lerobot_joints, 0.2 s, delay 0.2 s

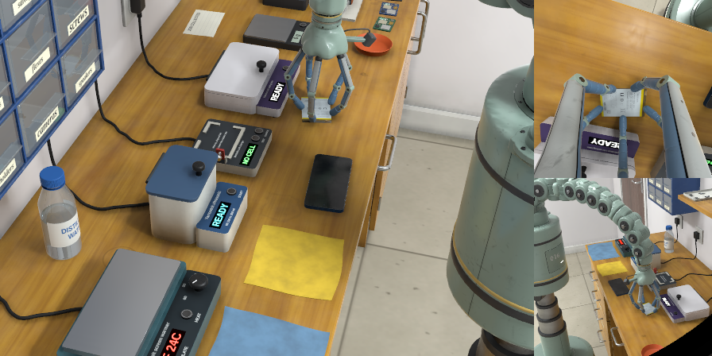R joints -20 30 12 8 0 19 -100, 612 23 14, 0 0 -100, -9 100 0, 64, tips 0 -31 190, 32 -10 191, 28 38 191, -21 29 191, -45 -15 191. Torso joints 250. Camera -585 888 996, 66 -41 -63, -51 -86 3
{"j1.pos": -19.8, "j2.pos": 30.1, "j3.pos": 12.4, "j4.pos": 8.3, "j5.pos": 0.3, "j6.pos": 18.8, "j7.pos": -100.5, "grip.pos": 35, "thumb_x.pos": 0.0, "thumb_y.pos": -31.3, "thumb_z.pos": 190.3, "index_x.pos": 31.6, "index_y.pos": -10.3, "index_z.pos": 190.6, "middle_x.pos": 28.0, "middle_y.pos": 38.5, "middle_z.pos": 190.9, "ring_x.pos": -21.3, "ring_y.pos": 29.3, "ring_z.pos": 190.7, "little_x.pos": -44.7, "little_y.pos": -14.5, "little_z.pos": 191.0, "t1.pos": 249.8}

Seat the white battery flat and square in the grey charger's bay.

{"j1.pos": -19.9, "j2.pos": 29.1, "j3.pos": 12.6, "j4.pos": 8.8, "j5.pos": -1.4, "j6.pos": 19.0, "j7.pos": -99.8, "grip.pos": 27, "thumb_x.pos": 0.0, "thumb_y.pos": -20.1, "thumb_z.pos": 187.3, "index_x.pos": 12.5, "index_y.pos": -4.2, "index_z.pos": 184.7, "middle_x.pos": 14.9, "middle_y.pos": 20.5, "middle_z.pos": 187.1, "ring_x.pos": -9.3, "ring_y.pos": 12.4, "ring_z.pos": 185.0, "little_x.pos": -23.7, "little_y.pos": -7.5, "little_z.pos": 187.3, "t1.pos": 249.9}
